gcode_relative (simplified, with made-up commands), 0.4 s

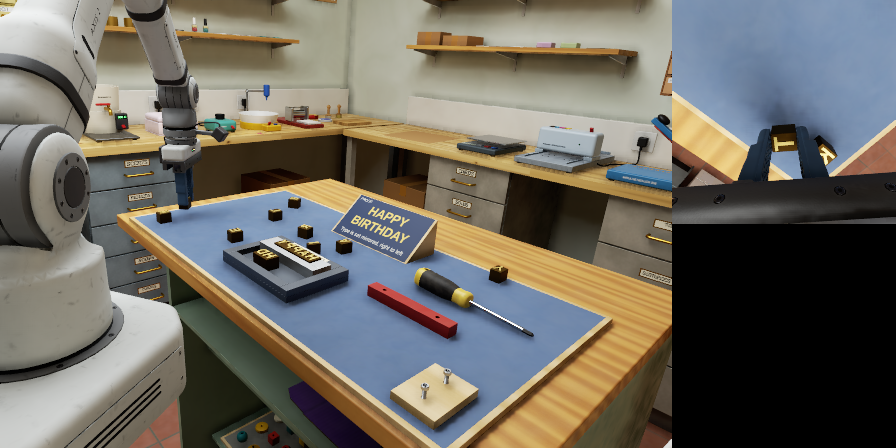R 592 195 53, 1 -1 -100, -96 -28 -1, 25. Base. Camera -251 -420 360, 90 28 -33, 32 -95 5

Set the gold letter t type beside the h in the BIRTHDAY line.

G91 G1 X-41.1 Y-64.0 Z18.8 A0.3 B0.3 C-8.8 S19.0
